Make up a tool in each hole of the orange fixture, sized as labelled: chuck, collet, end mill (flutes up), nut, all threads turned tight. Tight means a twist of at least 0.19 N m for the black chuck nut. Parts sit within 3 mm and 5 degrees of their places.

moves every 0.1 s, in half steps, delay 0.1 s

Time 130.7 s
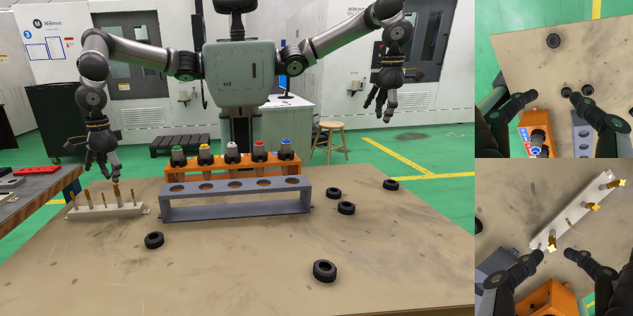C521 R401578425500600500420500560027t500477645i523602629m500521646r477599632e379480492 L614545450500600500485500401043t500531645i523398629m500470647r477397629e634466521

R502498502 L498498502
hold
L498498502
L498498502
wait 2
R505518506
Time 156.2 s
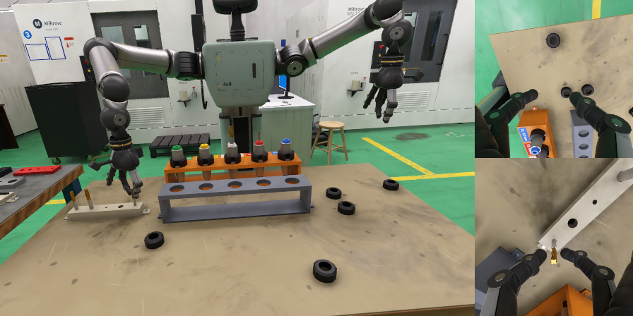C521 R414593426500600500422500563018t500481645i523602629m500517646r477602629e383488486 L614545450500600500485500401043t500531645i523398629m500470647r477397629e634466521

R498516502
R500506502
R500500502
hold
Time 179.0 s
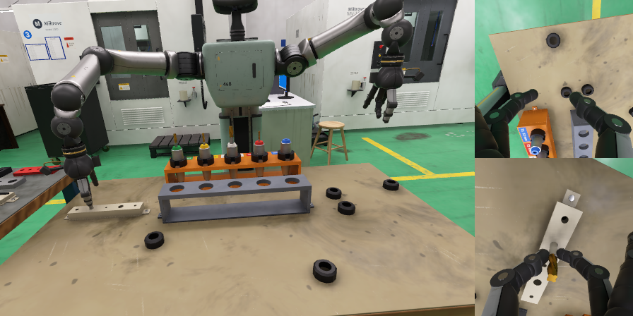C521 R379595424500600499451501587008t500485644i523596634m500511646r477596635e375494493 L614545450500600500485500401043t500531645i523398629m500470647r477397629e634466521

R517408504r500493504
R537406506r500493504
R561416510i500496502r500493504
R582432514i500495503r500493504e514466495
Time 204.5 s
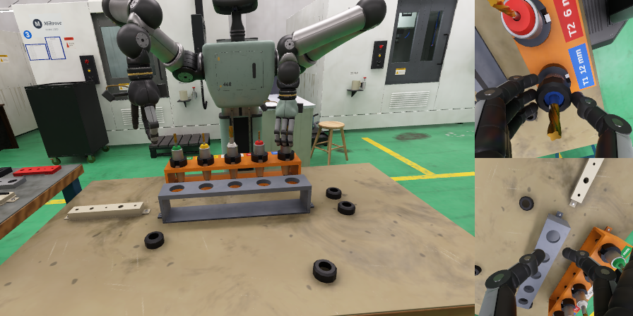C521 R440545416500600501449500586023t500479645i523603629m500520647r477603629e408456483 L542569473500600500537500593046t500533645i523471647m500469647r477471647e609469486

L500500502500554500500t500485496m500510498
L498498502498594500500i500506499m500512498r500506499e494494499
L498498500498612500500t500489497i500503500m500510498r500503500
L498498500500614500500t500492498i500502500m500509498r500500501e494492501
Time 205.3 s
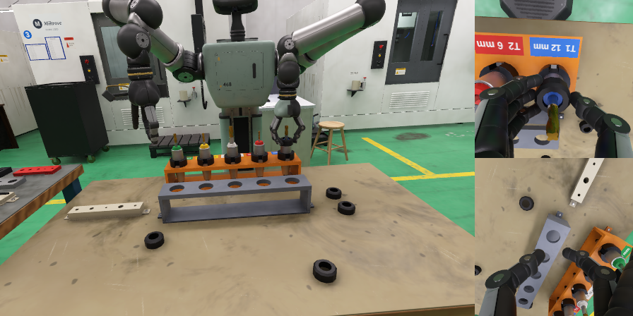C521 R440545416500600501449500586023t500479645i523603629m500520647r477603629e408456483 L542569473500600500600500490044t500530645i523476646m500468647r477476646e608467487

L498498502498616500500
L498500502500618500500t500496499m500506499e494494499
L500500502500614500500t500494499
L500498502500614500500r500501500e496492502
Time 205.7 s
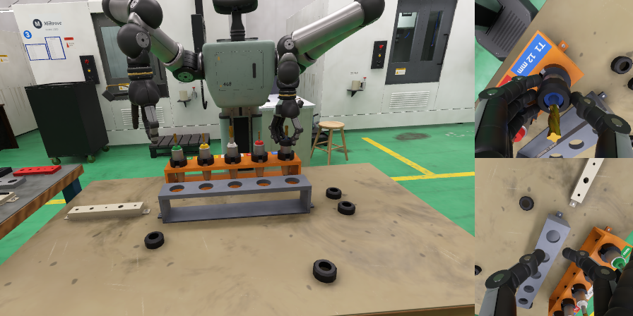C521 R440545416500600501449500586023t500479645i523603629m500520647r477603629e408456483 L542569473500600500556500417045t500532645i523475646m500469647r477474646e607465487

L500498504500616500500
L500500504498618500500e496492502
L500500504498616500500
L500498504500616500500e494492501
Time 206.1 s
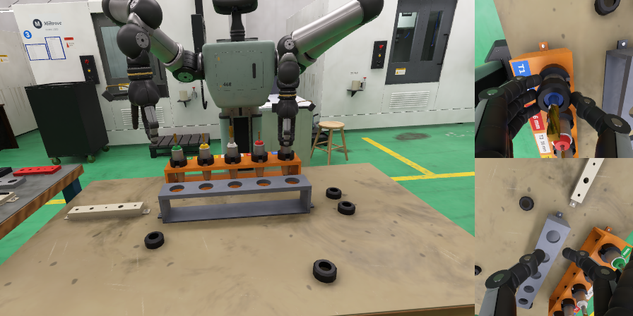C521 R440545416500600501449500586023t500479645i523603629m500520647r477603629e408456483 L542570473500600500473500404044t500531645i523475646m500469647r477475646e607463488

L500498504500616500500
L500500504500616500500e496492500
L500500504500616500500t500495499r500499500
L500498502498616500500e494492503
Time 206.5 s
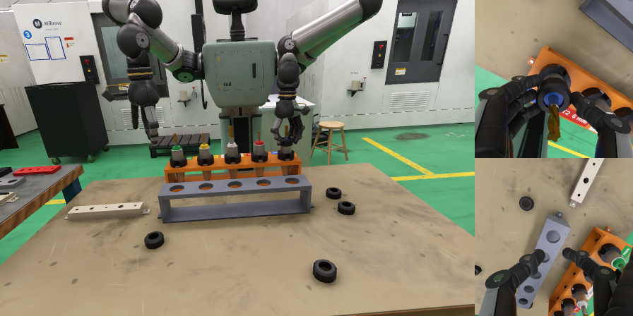C521 R440545416500600501449500586023t500479645i523603629m500520647r477603629e408456483 L542570473500600500409500459044t500532645i523475646m500469647r477475646e606461488

L502498502498616500500
L502498502500614500500e494492501
L500500502500614500500
L500500502500616500500e492492499
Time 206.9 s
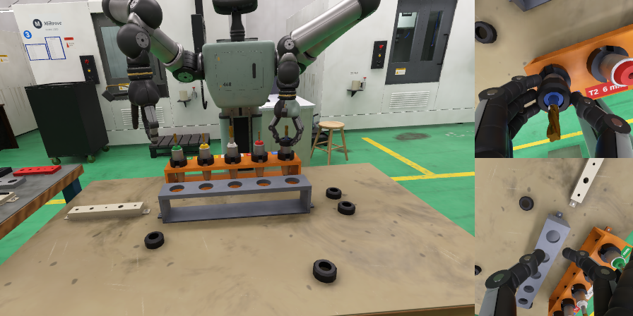C521 R440545416500600501449500586023t500479645i523603629m500520647r477603629e408456483 L542570473500600500410500544045t500532645i523475646m500469647r477474646e605459489

L502498502500616500500
L502498502498606500500
L500500502498566502500t500494499e496494502
Lr500501500
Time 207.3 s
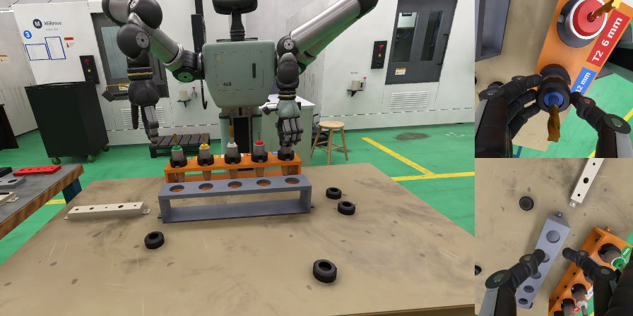C521 R440545416500600501449500586023t500479645i523603629m500520647r477603629e408456483 L542570473500600500474500597045t500531645i523475646m500469647r477474646e604458489

L500498502500504500500
hold
Lt500496499m500504499
Lt500499500m500501500
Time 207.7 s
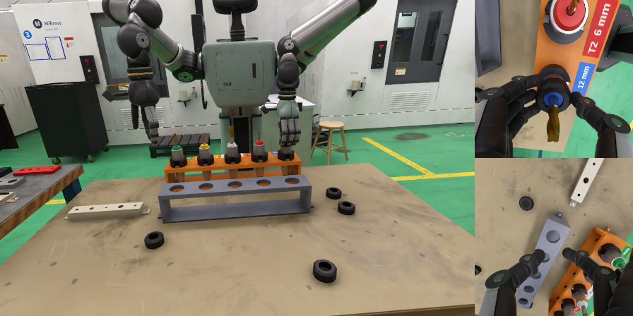C521 R440545416500600501449500586023t500479645i523603629m500520647r477603629e408456483 L542570473500600500485500599045t500531645i523475646m500469647r477475646e603457490

L502498500500498500500t500501500m500499500r500499500
L502498500500494500500i500499500
L500500502500482500500t500501500i500498500m500499500r500498500
L500500502500444500500i500498500m500499500r500498500
L500498502500406500500t500503500i500496500m500497500r500496500
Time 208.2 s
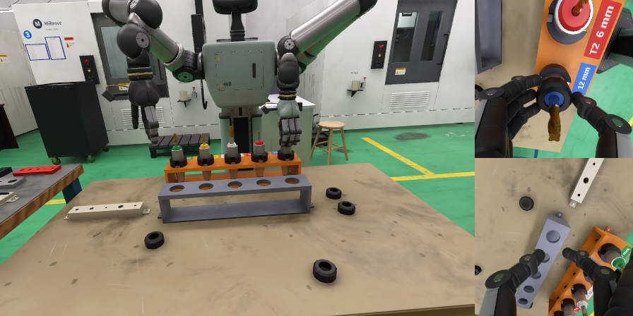C521 R440545416500600501449500586023t500479645i523603629m500520647r477603629e408456483 L542570473500600500478500598047t500533645i523474646m500468647r477474646e603457490

L500498502500388500500t500507500i500491500m500493500r500491500e506510495
L500500504502384500500t500507500i500491501r500491501
L500500504502384500500t500504500i500493501m500497500e504510498
L500498502500386500500i500496500r500496500
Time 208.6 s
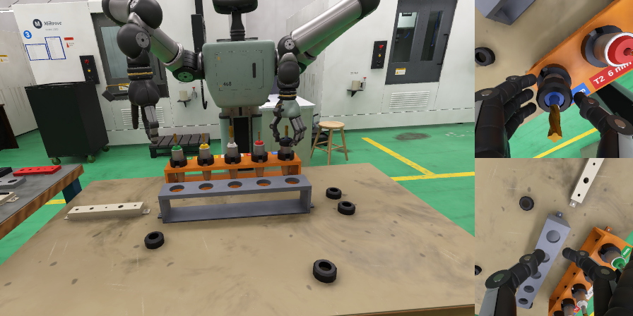C521 R440545416500600501449500586023t500479645i523603629m500520647r477603629e408456483 L542570473500600500422500562056t500537645i523468646m500464647r477468646e605460489

L500498502500384500500r500498500
L500498504500384500500e504508496
L500500502500384500500
L500500502500386500500e500506496
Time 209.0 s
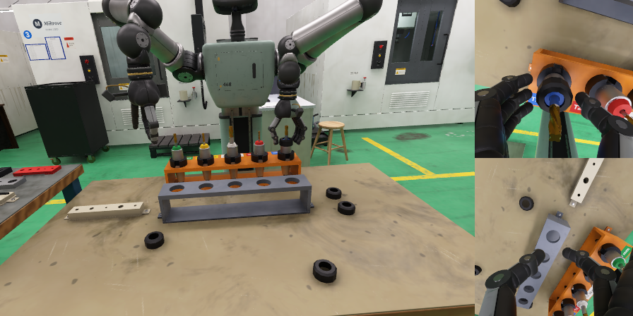C521 R440545416500600501449500586023t500479645i523603629m500520647r477603629e408456483 L542570473499600500405500468060t500539645i523463646m500462647r477463647e606462489

L500500502502384500500
L500498502502384500500
L500498502500384500500e500508496
L500498502500384498500
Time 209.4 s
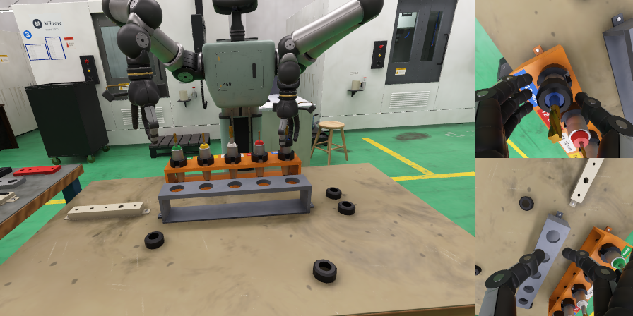C521 R440545416500600501449500586023t500479645i523603629m500520647r477603629e408456483 L542570473500600500453500412060t500539645i523463646m500462647r477463647e607464488

L500498502502384500500
L500498502500384500500e502508496
L500500502500384500500
L498500502500384500500e499508494
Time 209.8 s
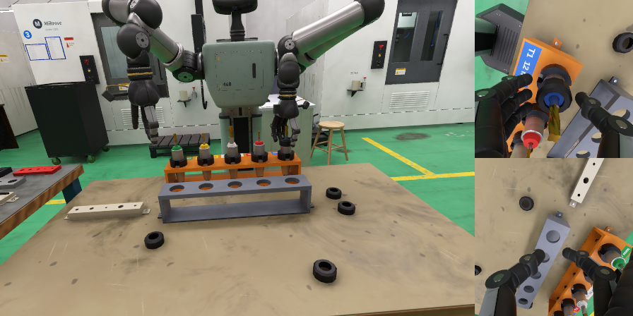C521 R440545416500600501449500586023t500479645i523603629m500520647r477603629e408456483 L542570473500600500549500413060t500539645i523463646m500462647r477463647e608465487

L500500502502384500500
L500498502502384500500e500506496
L500498502500384500500
L500498502500384500500
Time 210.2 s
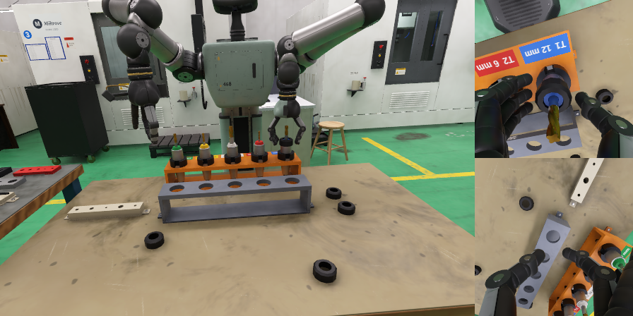C521 R440545416500600501449500586023t500479645i523603629m500520647r477603629e408456483 L542570473500600500598500482060t500539645i523463646m500462647r477463647e608466487

L500500504500384500500e502510498
L500498502500384500500
L500498502502384500500e502506498
L500498502502392500500
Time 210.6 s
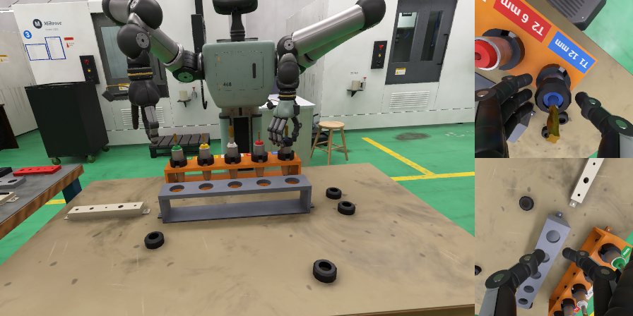C521 R440545416500600501449500586023t500479645i523603629m500520647r477603629e408456483 L542570473500600500577500564060t500539645i523463646m500462647r477463647e609468486

L500500502500434500500
hold
hold
L500498502500500500500
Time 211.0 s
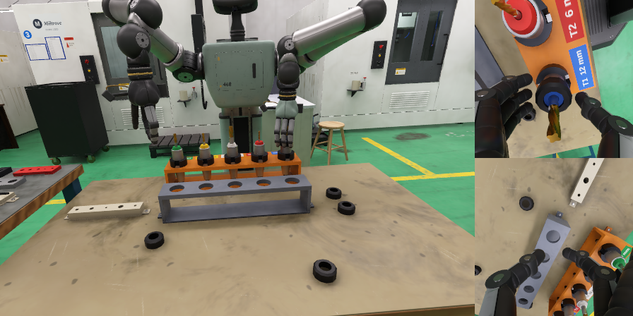C521 R440545416500600501449500586023t500479645i523603629m500520647r477603629e408456483 L542570473500600501535500594060t500539645i523463646m500462647r477463647e609470486

hold
Lt500498500i500502500m500502500r500502500
Lt500495500i500505500m500505500r500505500
Lm500505500
Lt500495500i500505500m500505500r500505500
L500498502500502500500t500495500i500505500m500505500r500505500
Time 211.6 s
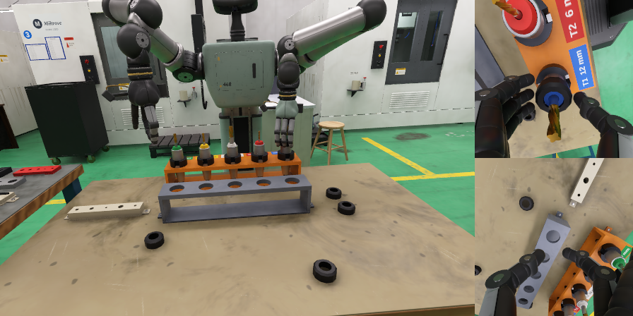C521 R440545416500600501449500586023t500479645i523603629m500520647r477603629e408456483 L542570473500600501535499594053t500536645i523466646m500466647r477466647e609470486

Lt500495500i500505500m500505500r500505500
L500498502498502500500t500494499i500502500
L500500502498506500500t500488497i500504499m500506499r500505499
L500500502500516500500t500487496i500505499m500507498r500505498
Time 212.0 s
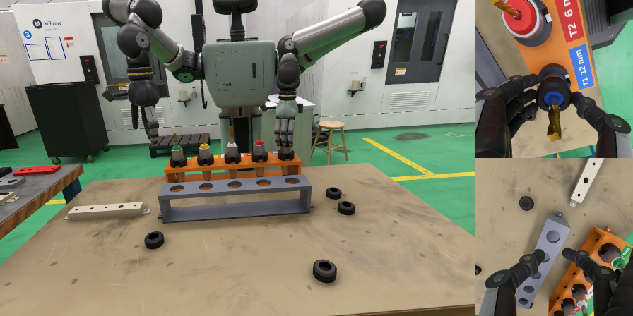C521 R440545416500600501449500586023t500479645i523603629m500520647r477603629e408456483 L542570473500600500536500593046t500532645i523471646m500469647r477471647e609469486

L500498502500554500500t500490497i500503499r500503499e494494499
L498498500500594500500t500490498i500503500m500509498r500503500
L498498500500612500500t500492499r500501500
L498498502500616500500t500493499i500501500m500508499e494492501
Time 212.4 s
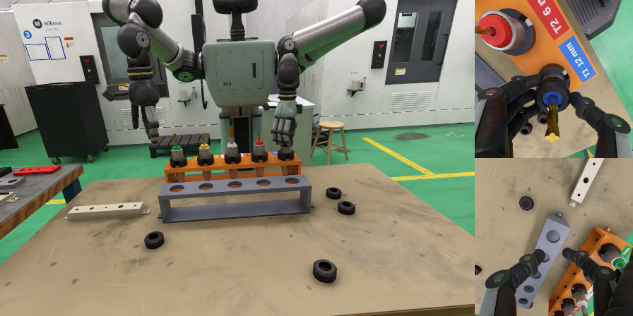C521 R440545416500600501449500586023t500479645i523603629m500520647r477603629e408456483 L542570473500600500569500572044t500530644i523475646m500468647r477476646e609469486

L498498502498618500500t500494499m500506499r500499500
L498498504498616500500t500495499i500499500e496490502
L498498504500616500500t500497499i500498500m500505499r500498500
L498498504500616500500r500498501e494492501
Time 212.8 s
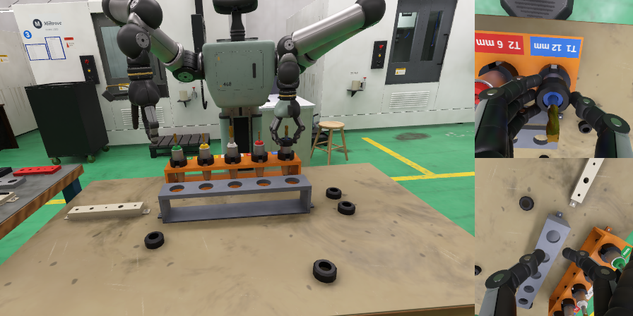C521 R440545416500600501449500586023t500479645i523603629m500520647r477603629e408456483 L542570473500600499600500492044t500530645i523475646m500468647r477476646e608467487

L498498504500616500500
L500498502500616500500t500494499m500506499r500500501
L500500502500616500500t500492498i500501500m500507499r500502499e496492502
L500500502498616500500t500491498i500502500
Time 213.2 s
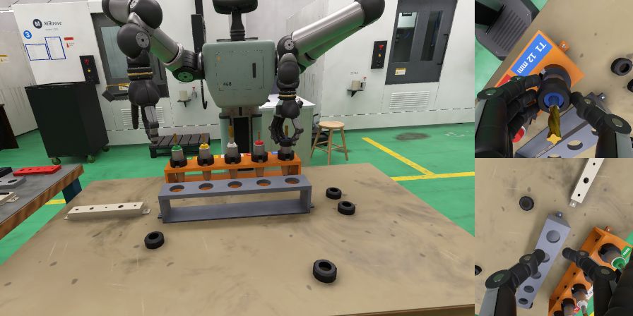C521 R440545416500600501449500586023t500479645i523603629m500520647r477603629e408456483 L542570473500600500558500419045t500532645i523473646m500469647r477474647e608466487

L498498504498616500500
L500498504500616500500t500492499i500501500e496492500
L500498504500616500500
L500498504498616500500m500506499e494492503
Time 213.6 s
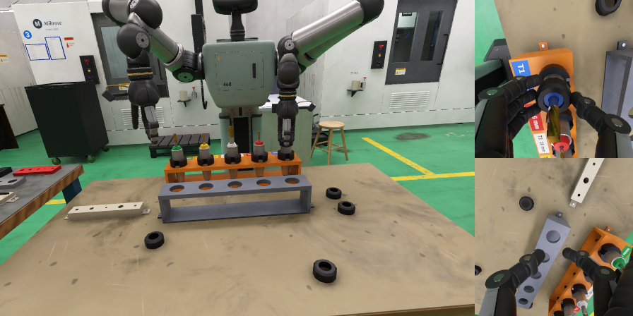C521 R440545416500600501449500586023t500479645i523603629m500520647r477603629e408456483 L542570473500600500474500403044t500531645i523475646m500469647r477476645e607463488

L500500504498616500500t500493498i500499500
L500500504500616500500t500494499m500505500r500499501e494492501
L500498504500618500500
L500498504498616500500m500505499
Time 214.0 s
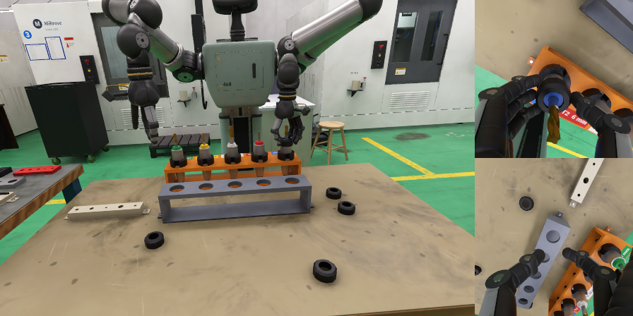C521 R440545416500600501449500586023t500479645i523603629m500520647r477603629e408456483 L542570473500600500409500458045t500531645i523475646m500469647r477476646e606461488

L502500504498616500500t500495499r500499500e498492502
L502500504500616500500i500499500m500505499
L502500502500616500500
L502500502500616500500e494492501
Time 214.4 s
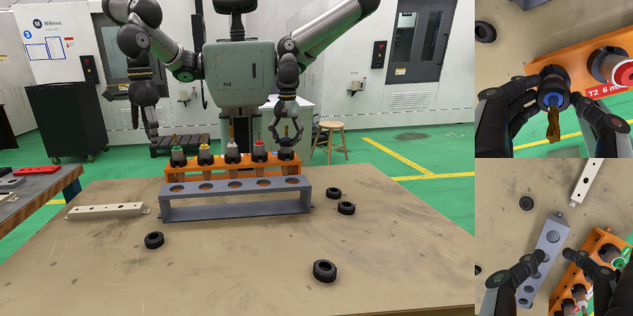C521 R440545416500600501449500586023t500479645i523603629m500520647r477603629e408456483 L542570473500600500410500544045t500531645i523474646m500469647r477474646e605460489

L502498502498616500500m500506499
L502498502498608500500t500494499r500501500e492490503
L502500502500566500500i500501500
L502500502500524500500
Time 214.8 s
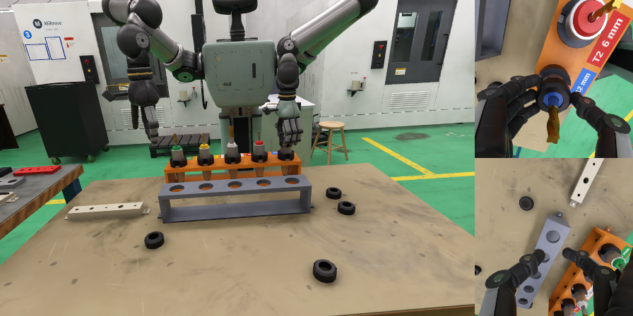C521 R440545416500600501449500586023t500479645i523603629m500520647r477603629e408456483 L542570473500600500473500596045t500531645i523474646m500469647r477474646e603458489

L502498502500504500500
hold
Lt500496499m500504499
Lt500499500m500501500
L500500500500498500500t500501500i500499500m500499500
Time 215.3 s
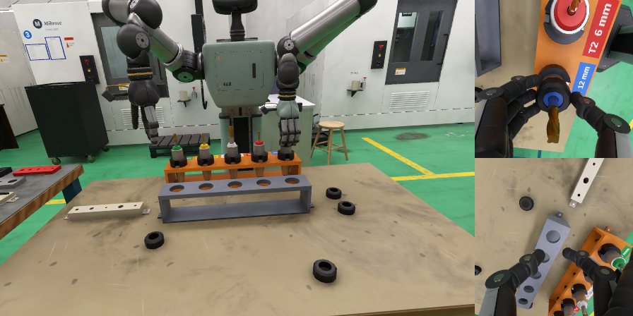C521 R440545416500600501449500586023t500479645i523603629m500520647r477603629e408456483 L542570473500600500484500599045t500531645i523474646m500468647r477475646e603457489

L500500500500494500500r500499500
L500498502500482500500t500501500i500498500m500499500r500498500
L500498502500448500500t500501500i500498500m500499500
L500500502500414500500t500503500i500496500m500497500r500496500e502508496
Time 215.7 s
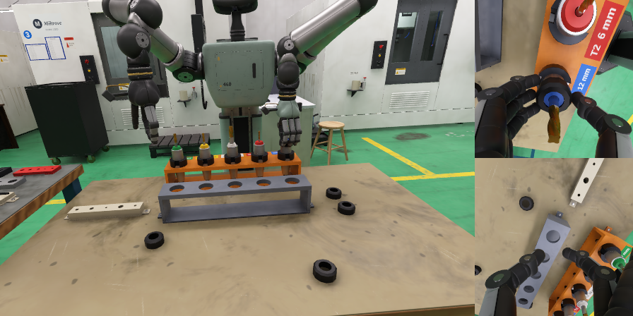C521 R440545416500600501449500586023t500479645i523603629m500520647r477603629e408456483 L542570473500600500472500596048t500533645i523473646m500468647r477474646e603458489

L500500502500398500500t500507500i500492500m500493500r500491500
L502498502500392500500t500508499i500491500m500494500r500490500
L502498504500394500500t500504500i500493501m500497500e506508497
L500498504500396500500
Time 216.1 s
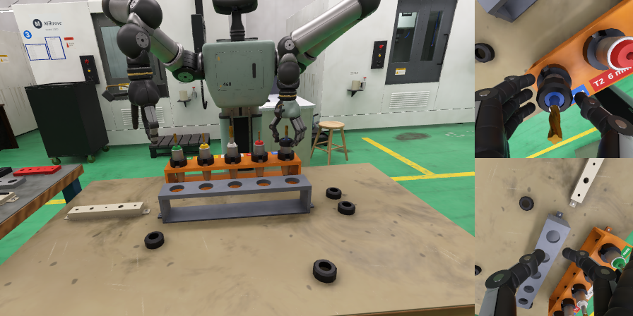C521 R440545416500600501449500586023t500479645i523603629m500520647r477603629e408456483 L542570473500600500413500550060t500539645i523465646m500462647r477465646e605460489

L498500502500394500500m500501500
L500500502500394500500t500499500e500510496
L500498502500392500500
L500498502500394500500
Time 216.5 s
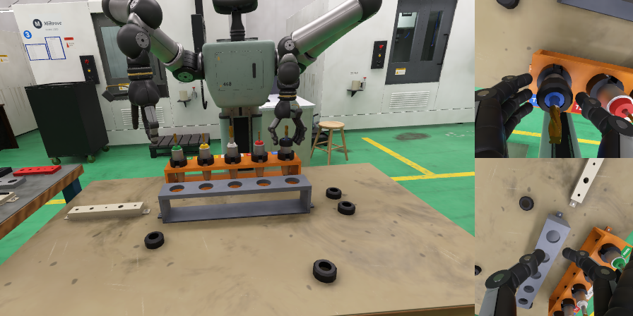C521 R440545416500600501449500586023t500479645i523603629m500520647r477603629e408456483 L542570473500600500404500473060t500540645i523463647m500462647r477463646e606461488

L500498502500392500500e502508496
L500500502502394500500
L498500502502394500500e500506496
L500498502500394500500
